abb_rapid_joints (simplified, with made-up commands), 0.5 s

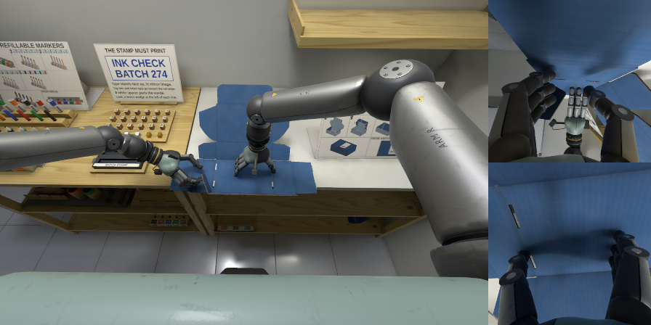R joints 92 8 -121 80 -59 6 75, 545 -36 17, 1 1 -100, 3 100 1, 126, tips 0 -76 144, 23 74 147, 0 74 147, -23 74 146. L joints 83 56 -119 92 -24 32 -47, 512 184 40, 0 -74 -67, 100 -1 1, 45, tips 0 32 145, 23 -30 147, 0 -31 147, -23 -29 147. Torso joints 754. Base. Head 1 55. Camera 126 3 670, 57 1 -82, 1 -100 0
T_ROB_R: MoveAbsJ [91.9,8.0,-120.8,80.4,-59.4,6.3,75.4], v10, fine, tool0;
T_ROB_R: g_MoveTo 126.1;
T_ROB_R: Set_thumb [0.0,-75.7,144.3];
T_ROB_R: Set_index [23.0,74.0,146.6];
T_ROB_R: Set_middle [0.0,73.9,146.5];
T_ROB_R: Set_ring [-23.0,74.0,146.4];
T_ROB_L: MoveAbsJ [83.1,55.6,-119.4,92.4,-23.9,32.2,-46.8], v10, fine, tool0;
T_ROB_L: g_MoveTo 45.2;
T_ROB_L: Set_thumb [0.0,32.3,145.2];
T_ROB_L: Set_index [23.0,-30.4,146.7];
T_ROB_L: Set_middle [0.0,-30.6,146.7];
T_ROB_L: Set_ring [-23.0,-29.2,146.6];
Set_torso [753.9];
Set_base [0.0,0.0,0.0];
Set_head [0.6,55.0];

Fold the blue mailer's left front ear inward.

T_ROB_R: MoveAbsJ [91.0,7.7,-121.4,80.0,-58.9,6.1,75.0], v20, fine, tool0;
T_ROB_R: g_MoveTo 116.9;
T_ROB_R: Set_thumb [0.0,-67.7,148.3];
T_ROB_R: Set_index [23.0,68.3,148.6];
T_ROB_R: Set_middle [0.0,71.2,147.6];
T_ROB_R: Set_ring [-23.0,72.2,147.4];
T_ROB_L: MoveAbsJ [84.2,58.5,-120.8,88.4,-26.2,38.0,-51.4], v150, fine, tool0;
T_ROB_L: g_MoveTo 45.0;
T_ROB_L: Set_thumb [0.0,32.4,144.9];
T_ROB_L: Set_index [23.0,-29.9,147.0];
T_ROB_L: Set_middle [0.0,-30.0,146.9];
T_ROB_L: Set_ring [-23.0,-30.6,146.6];
Set_base [0.0,0.1,0.0];
